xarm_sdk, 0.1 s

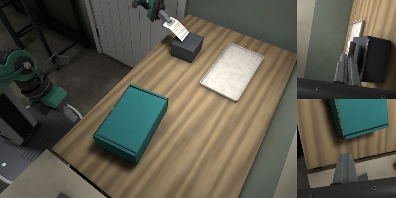R 533 -104 967, 36 5 -93, 93 -16 35, 0. L 641 510 913, 83 -53 -19, -20 3 -98, 0. Base. Camera 856 -338 1502, -21 56 -81, 94 34 -1
right.set_servo_cartesian([533.1, -104.3, 967.1, 159.7, -6.1, 82.7])
right.set_gripper_position(0)
left.set_servo_cartesian([640.6, 510.2, 912.8, -100.8, -4.7, -121.9])
left.set_gripper_position(2)
base.move(0.0, 0.0, 0.0)

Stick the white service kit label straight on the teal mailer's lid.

right.set_servo_cartesian([533.4, -104.1, 967.0, 159.7, -6.2, 82.7])
left.set_servo_cartesian([639.0, 510.3, 917.2, -100.7, -4.7, -122.0])
left.set_gripper_position(4)
base.move(0.0, -0.2, 0.0)
